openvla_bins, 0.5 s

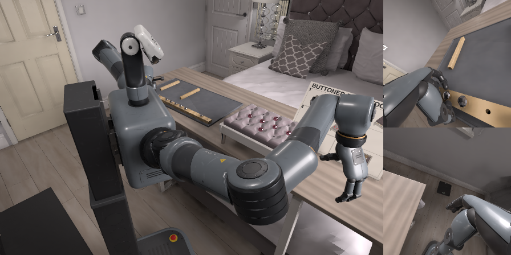R 414 140 714, -14 50 85, 34 83 -44, 96, tips 17 -13 122, 29 102 125, 6 107 124, -18 107 121. L -252 -220 1652, 1 83 56, 8 56 -83, 14, tips 17 -25 107, 26 -68 108, 6 -44 75, -13 -40 66. Base. Camera 767, -2 -83 -56

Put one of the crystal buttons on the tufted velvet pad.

128 128 128 128 128 128 255 128 128 128 128 128 128 128 128 128 128 128 128 128 128 128 128 128 128 23 128 126 128 128 130 129 128 128 128 128 128 128 128 128 128
